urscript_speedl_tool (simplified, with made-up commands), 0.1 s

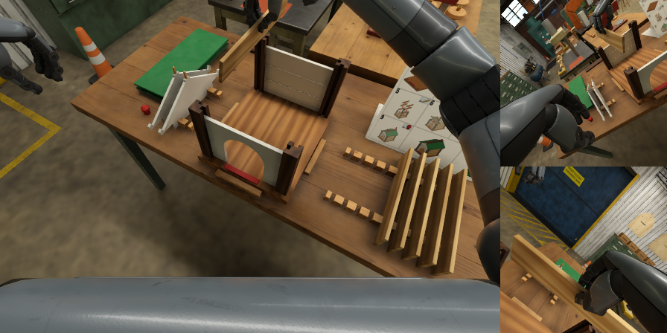R 18 334 590, -21 97 15, -87 -25 42, 3, tips 17 36 123, 24 56 124, 6 55 124, -13 54 121. L -381 305 360, 0 100 0, -42 0 -91, 22, tips 17 -27 124, 25 -66 125, 6 -66 124, -14 -66 121. Base. Head 0 60. Camera 685, 0 87 50, 100 0 0

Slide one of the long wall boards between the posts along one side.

right: speedl(in_tool([0.129, 0.091, 0.070, -0.08, 0.04, 0.00]), a=5)
right: rq_move(255)
right: set_thumb([0.000, 0.000, 0.000])
right: set_index([0.000, 0.000, 0.000])
right: set_middle([0.000, 0.000, 0.000])
right: set_ring([0.000, 0.000, 0.000])
left: speedl(in_tool([0.000, 0.000, 0.000, 0.00, 0.00, 0.00]), a=5)
left: rq_move(196)
left: set_thumb([0.000, 0.000, 0.000])
left: set_index([0.000, 0.000, 0.000])
left: set_middle([0.000, 0.000, 0.000])
left: set_ring([0.000, 0.000, 0.000])
set_base([0.000, 0.000, 0.00])
set_head([0.00, 0.00])
